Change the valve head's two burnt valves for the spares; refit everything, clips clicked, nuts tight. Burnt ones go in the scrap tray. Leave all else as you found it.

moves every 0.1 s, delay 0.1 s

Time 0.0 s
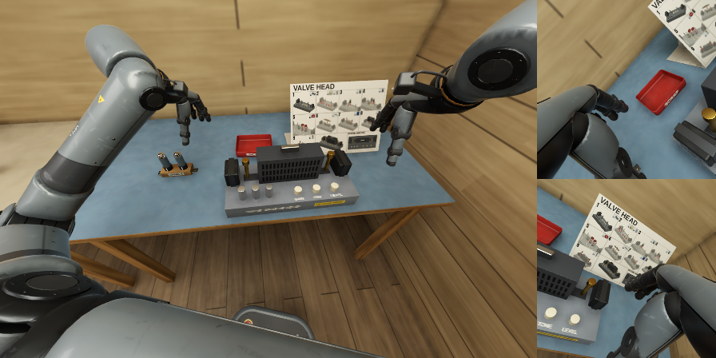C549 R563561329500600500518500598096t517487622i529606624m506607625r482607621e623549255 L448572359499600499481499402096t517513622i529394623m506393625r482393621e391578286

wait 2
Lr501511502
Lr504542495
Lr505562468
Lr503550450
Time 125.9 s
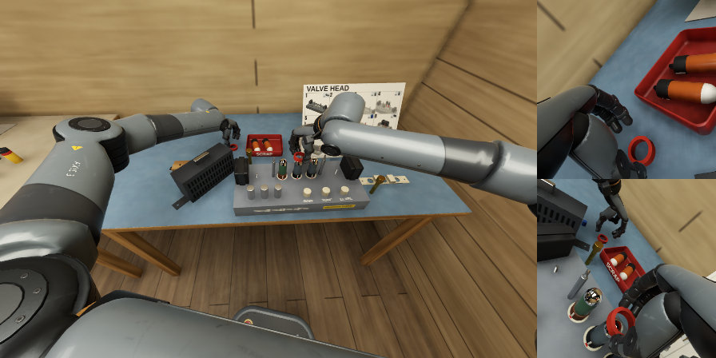C549 R525600362500600500452500588033t517521623i526571624m506570625r486543556e606547282 L457629419500600500463500407052t517488624i527420624m506419624r487459567e419553316

Rt500519495i500490498
L500502500
R500502501i500491499 L500510500
R500503501 L500517500t500497500i500502500m500503500
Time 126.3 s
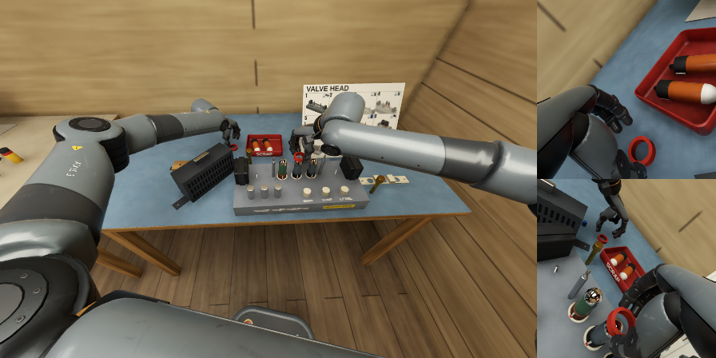C549 R525600362500600500452500588033t516521623i526571624m506570625r486543556e606547282 L457629419500600500464500407052t517488624i527420624m506419624r487459567e419554316

R500504501 L500517500t500495500i500505500m500505500
R500505501 L500512500t500495500
R500511500t502518496i500491498 L500508500t500495500i500504500m500505500
R500517499 L500505500t500496500i500504500m500505500
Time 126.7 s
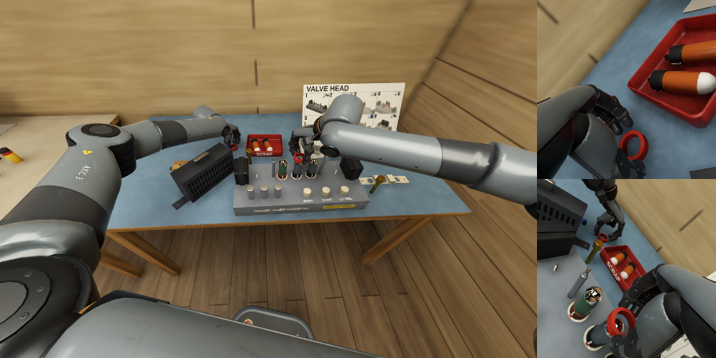C549 R525602363500600500452500588033t516521623i526571625m506570625r486543556e606548282 L457636419500600500464500407043t517483624i526424624m506424624r487459567e421558316

R500521499 Lt500496500i500504500m500505500
R500522500 Lt500496500i500504500m500505500
R500522500 Lt500501500i500504500m500499500
R500521500 Lt500496499i500500501m500501499
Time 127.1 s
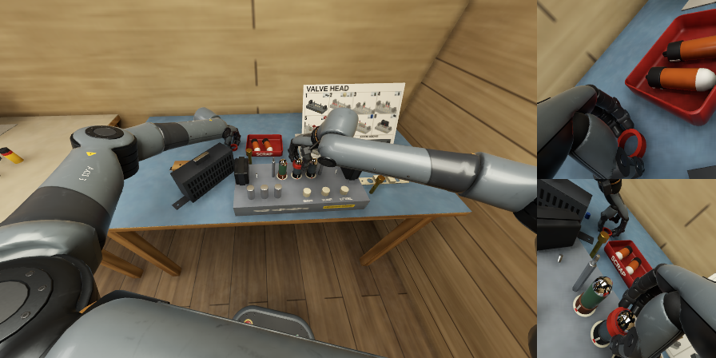C549 R525610363500600499452500588033t516521623i526571625m506570625r486543556e605552282 L457637419500600500464500407036t517481624i526428624m506428625r487459567e421558317

R500516500 Lt501489498i500503500m500505499r500500498
R500510500t502514498i500493499m499492498 L500499500t501485497i500504499m500506498r500500497
R500505500t500505499i500498499m500497499 L500494500t501488498i500505499r500500497
Rt500499500i500501500m500501500 L500489500t501487498i499507499m500508498r500500497e497491499
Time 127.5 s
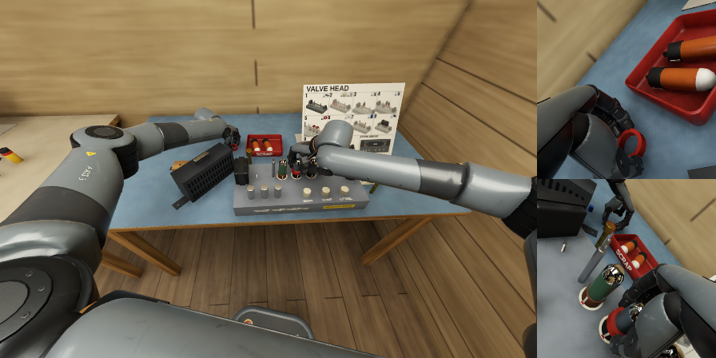C549 R525617363499600500452500588034t516520623i526571625m506570625r486543556e605556282 L457637419500600500464500407034t517479623i526428625m506428624r487459565e421557317

Ri500502500m500502500 L500486499r500500497e496487499
Rt500499500i500502500m500502500 L502484498t501486497i499507498r500500497e495489499
Rt500498500i500502500m500502500 L511475493r500500497e491485498
Rt500495500i501506500m500507500r500499502 L521468486t501485497r500500497e487478495
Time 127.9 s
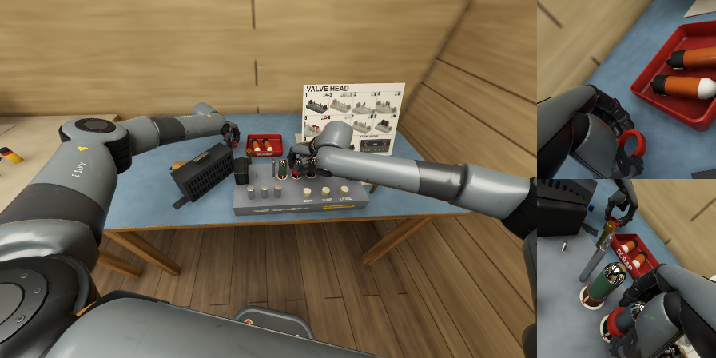C549 R525617363499600500452500588038t516518623i526573625m506572625r486543556e605556282 L458630419500600500464500407033t517479623i526429625m506429624r487459561e418552316

R500496499t501493500i501508500m500509500r500499505 L530466479t501484497i499507499m500508498
R500489499t501495500r500499505 L535470475t501482496i499508498m500509497r500499498
R500477500t501498500i500503500r500499505 L538471474i499509498m500510497
R500468500r500499505 L538472475r500499499
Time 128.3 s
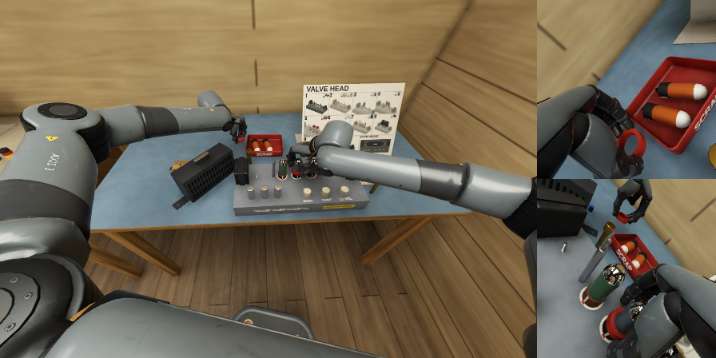C549 R525614363499600500452500588052t517512623i527581625m506581625r487542561e605554282 L471616410500600500464500407033t517478623i526429624m506429625r487459558e414543314

R500464500r500499504e502478500 L538473475r500499499
R502465500t500502500m500499499r500499503 L539475474e505485501
R516472501500502500500t500501500i500499500 L539478473
R532481501500505500500t500501500m500499500 L541480473
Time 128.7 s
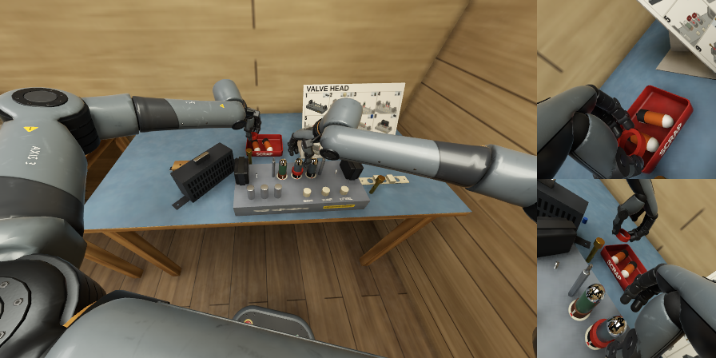C549 R526602363500600500452500588052t517513623i527581625m506581625r487540566e606547282 L486606400500600501464501407033t517478623i526429624m506429625r486458557e415539313

R544492502500507500500 L543483472
R550500503500507500500i500499500 L544485471
R551504503500507500500 L543489471e518491506
R551504502500508500500 L543493471
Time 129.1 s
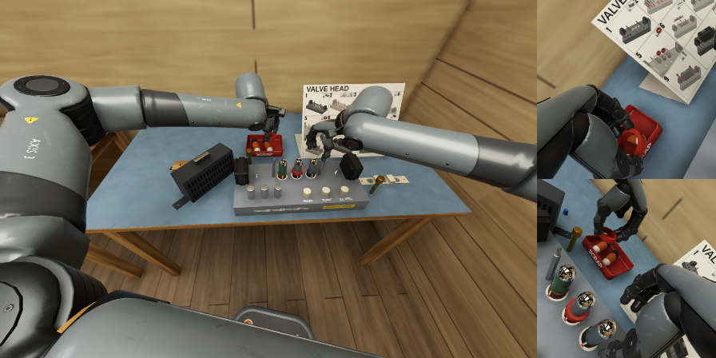C549 R542597364500600500460500592051t517513623i527581625m506580625r487540566e613545274 L503599388500600501464501407033t517478623i526429624m506429625r486458557e419536315

R551504502500508499500 L543496471
R552504503500508500500e511496481 L544498470
R552504503500508500500e509495483 L544500471
R552504503500508500500e508497484 L544502471
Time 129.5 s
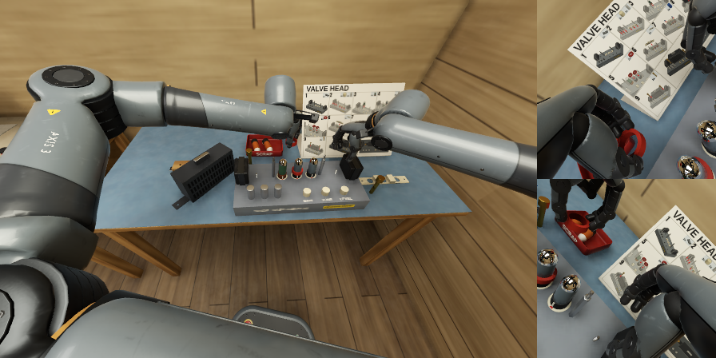C549 R567599366499600500473500596050t517513623i527580625m506580625r487540566e620543263 L524596374500600500464500407033t517478623i526429624m506429625r486458557e432534319

R551504502500508500500e506497487 L538508475
R551505502500508499500 L531514479
R550507503500508499500 L517511488
R549510503500509500500
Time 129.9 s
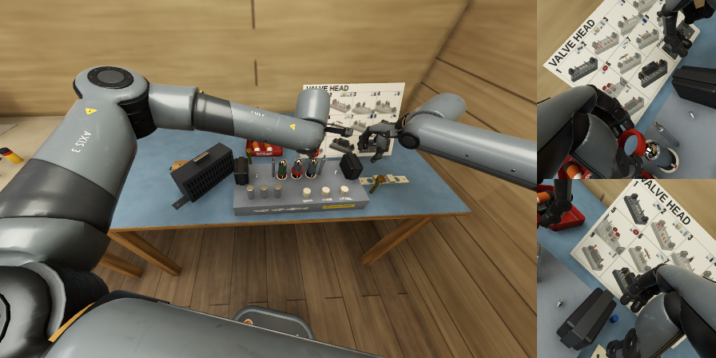C549 R586601367500600500483500598050t517513623i527580625m506580625r487540566e622542258 L538599365500600500464500407033t517478623i526429624m506429625r486458557e441536321

R544517502500508500500
R536526502500505500500
R522535501
R511540501500501499500
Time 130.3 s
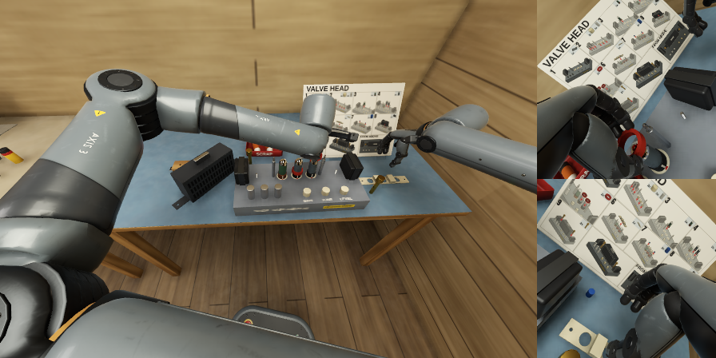C549 R605608368499600500493500600050t517513623i527580625m506580625r487540566e623545256 L540600364500600500464500407033t517478623i526429624m506429625r486458557e442536321

R504542500e498514507 L500500500
R500539500
R499524500
hold
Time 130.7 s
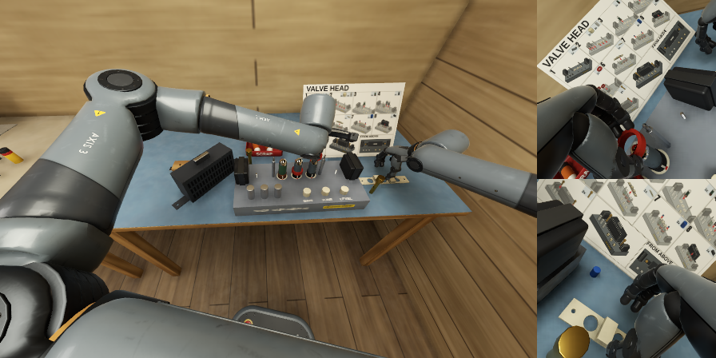C549 R608627368500600499494501600050t517513623i527580625m506580625r487540566e622552259 L540600364500600500464500407033t517478623i526429624m506429625r486458557e442536321

hold
hold
hold
R500500500
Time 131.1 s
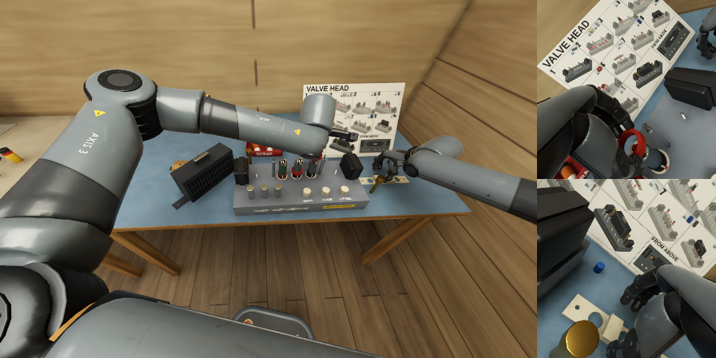C549 R608628368500600500494500600050t517513623i527580625m506580625r487540566e622552259 L540600364500600500464500407033t517478623i526429624m506429625r486458557e442536321

R500505500 L500501500t503474493i499512497m500514495
R500514499 L500502500t503472492i499513497
R499518499t500505500i500495500m500495500 L500504500t503471492i499514497m500515495
R500515499 L499505500
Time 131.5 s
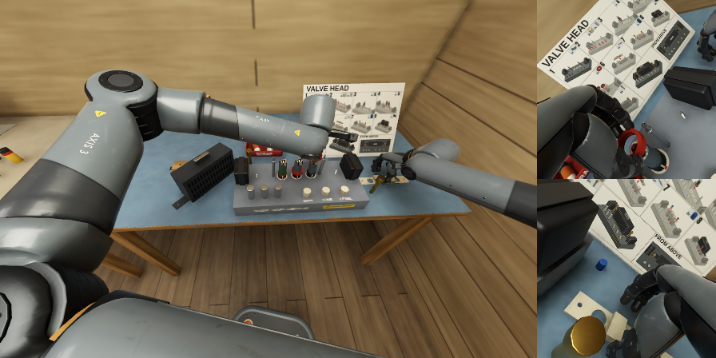C549 R608631368500600500494500600050t517513623i527580625m506580625r487540566e622554259 L540601364500600500464500407032t517478623i526429624m506429624r486458557e442537321

R500509500i499495500m500495500 L499508500
R500506500t500504500i499494500m500495500 L500513500
R500504500i499494500m500495500 L500518500
Rt500504500i499494500m500495500 L500521500e503507501
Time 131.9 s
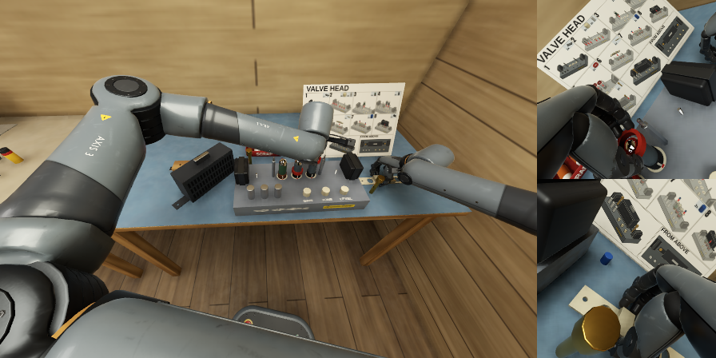C549 R608635368500600500494500600035t517520623i526571625m506572625r487540566e621556260 L540607364500600500464500407032t517478624i526429625m506429624r486458557e443540322

Rt500504500i499494500m500495500 L500522500
Rt499500500i500498500m500499500 L500522500
Rt501511498i500494498m500496498r500500499 L499520500
Rt502522494i499490496m500491496r500500497 L500513500
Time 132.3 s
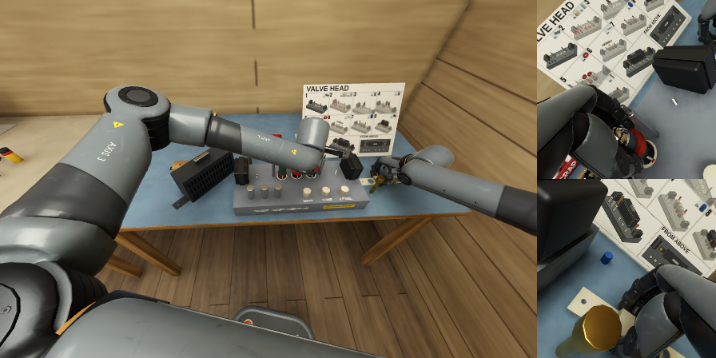C549 R608635368500600500494500600033t517519624i525569625m506570625r487540566e621556260 L540615364500600500464500407032t517478624i526429625m506429624r486458557e444543322

R500497500t503530491i499486495m500487495 L500507500t501485497i499507499m500508498
R500491500t503528492i499486496r500500497 L500503500t500499500i500501500m500501500
R500486500t503528492i499485496m500487495r500500497 L500501500t500501500i500499500m500499500
R499485500r500500497 Lt500501500i500498500m500498500
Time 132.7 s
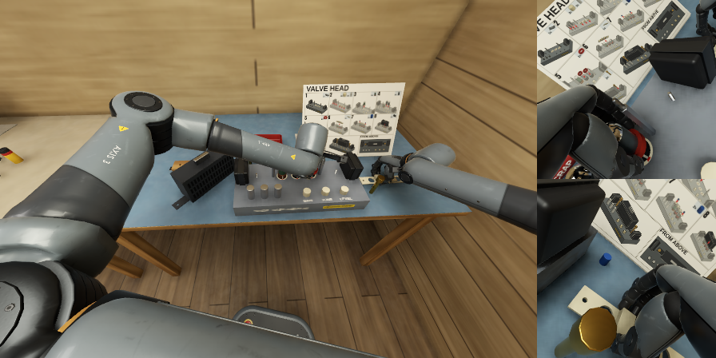C549 R608633368500600500494500600030t517522623i525568624m506569624r487540563e621556260 L540618364500600500464500407035t516480624i526428625m506428625r486458557e444545322

R499476500r500500497 Lt500501500i500498500m500498500
R500462500 Lt500502500i500497500m500497500
R500451500r500501497 L499498500t500508500i501492500m500492500r500501504
R497448500e502478494 L499493499r500501505
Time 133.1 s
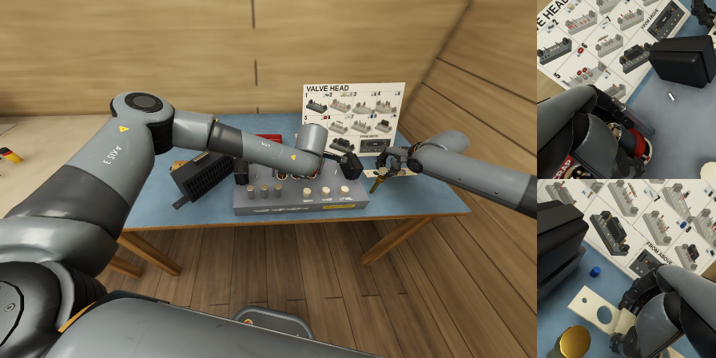C549 R608621368500600500494500600030t517522623i525568624m506569624r487540559e622551257 L540618364500600500464500407040t516482624i526425625m506425625r486458557e444545322

R491450499e501479495 L500483499t500505500r500501505
R481454499r500501499e500481496 L500472500t500501500i500499500r500501505
R469464498 L500465500r500501505
R459474498 L500463499
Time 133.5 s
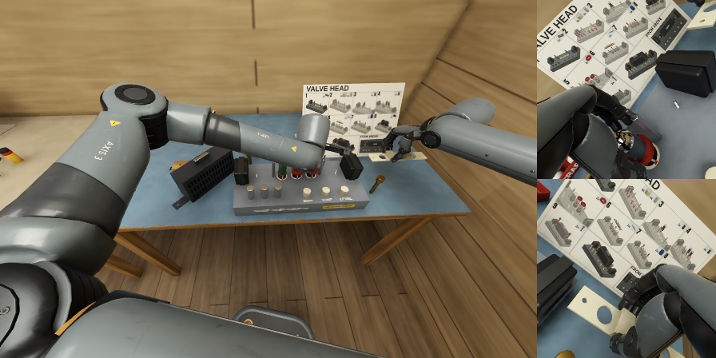C549 R602601368500600500494500600030t517522623i525568624m506569624r487542557e623543255 L540609364500600501464501407053t516488624i527419625m506419625r487459564e443542322

R453485497 L491468503500501501500t501493500i499506500m500506500e492483497
R450492497 L477476510500503501500t501488500i499511500m500512500e479485495
R448496497 L463486517500505500500t500488500i499512500m500512500e467491493
R448496498 L454496520499506500500t500497499i500502499m500502499e462496491
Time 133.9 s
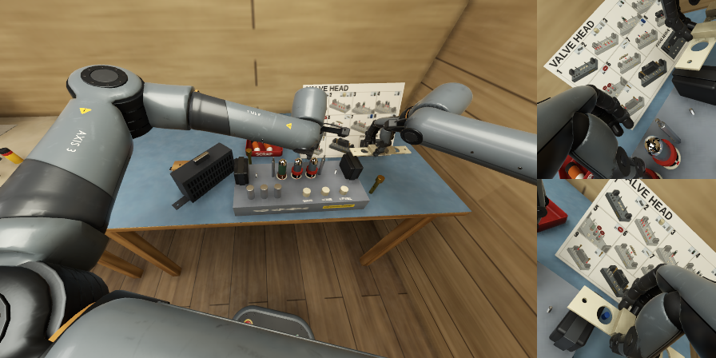C549 R582595366500600500494500600030t517522623i525568624m506569624r487542557e621541258 L533597367500600501461500408036t517480624i526427625m506427625r487460566e438535321

R448497498 L450502521499506500500t501488497i499506498m500506498r500500498e461499489
R449498497 L450503522500506500500t500497500i500503500m500503500r500500501e463500487
R449497497 L451503522500506500500t500494499i500504500m500504499r500500499e466500486
R449497496500500501500 L451502522500506500500t501485496i499508499m500508498r500500498e471499486
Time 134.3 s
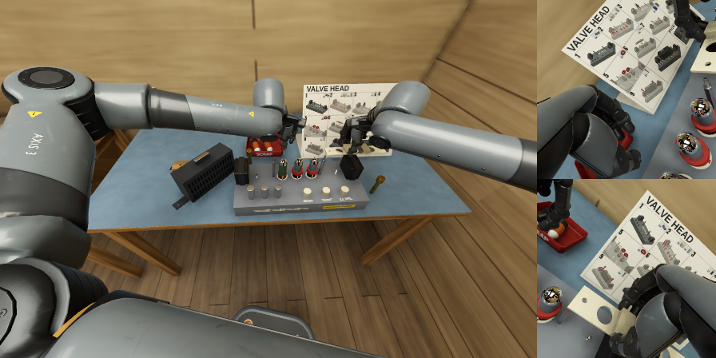C549 R561593365500600500494500600030t517522623i525568624m506569624r487542557e618542266 L513598376500600500453500412022t517472623i525433624m506433624r487460566e422534316

R449497497 L451502522500506500500t500499500i500501500m500501500r500500501e473498485
R449497497 L450503521500506500500t499507502i500497501m500497502e477499486
R448497497500499500500 L450503522500506500500r500500502
R448497497e475499526 L451502522500506500500
